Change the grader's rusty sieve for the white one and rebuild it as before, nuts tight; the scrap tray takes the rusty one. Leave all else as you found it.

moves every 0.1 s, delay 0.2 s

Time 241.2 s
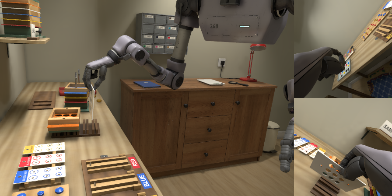C515 R452551473480596480410474466000t515541623i521553625m505553625r488542556l472540551e540550540 L575554339490585449582536544000t532422594i526390621m505460564r489462559l473464554e660541424

R512492494492489513500
R509495493493489513500
R507496491492489513500
R505498491492490513500
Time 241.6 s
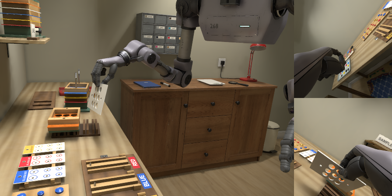C515 R458547470467587464423453456000t515541623i521553625m505553625r488542556l472540551e549548549 L575554339490585449582536544000t532422594i526390621m505460564r489462559l473464554e660541424

R504498491492490514500
R504499492491491514500
R502500493490493514500
R501499494489494514500
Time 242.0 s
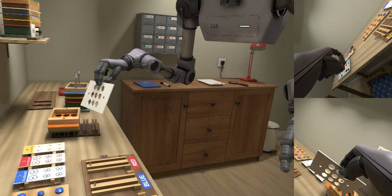C515 R460546465457575449442434452000t515541623i521553625m505553625r488542556l472540551e553546554 L575554339490585449582536544000t532422594i526390621m505460564r489462559l473464554e660541424

R500499495488495514500
R498499498488497515500
R495499503488499515500
R493498508488502515500
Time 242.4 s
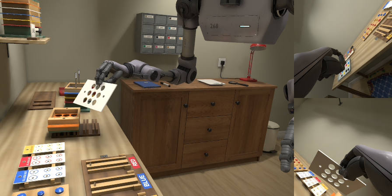C515 R460545463447555435462417460000t515541623i521553625m505553625r488542556l472540551e555545556 L575554339490585449582536544000t532422594i526390621m505460564r489462559l473464554e660541424

R491498512488504514500
R491499514489505513500
R489500516489507514500
R489499519490508514500
